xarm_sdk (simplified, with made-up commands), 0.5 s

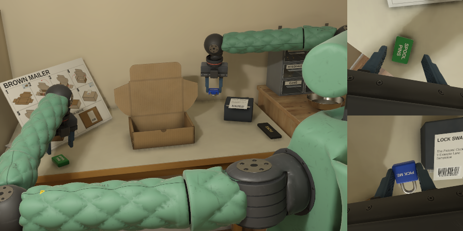R 888 -117 136, 16 -9 -98, -51 -86 -1, 43. L 784 564 63, 26 7 -96, 25 -97 0, 72. Camera -534 713 698, 84 -38 -38, -42 -91 -2
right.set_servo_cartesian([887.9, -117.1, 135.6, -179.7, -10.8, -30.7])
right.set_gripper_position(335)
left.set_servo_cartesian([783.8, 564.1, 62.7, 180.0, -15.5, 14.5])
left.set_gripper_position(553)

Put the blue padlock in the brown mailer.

right.set_servo_cartesian([767.8, -53.0, 130.3, -179.8, -9.9, -17.6])
right.set_gripper_position(274)
left.set_servo_cartesian([784.1, 564.1, 62.7, 180.0, -15.5, 14.5])
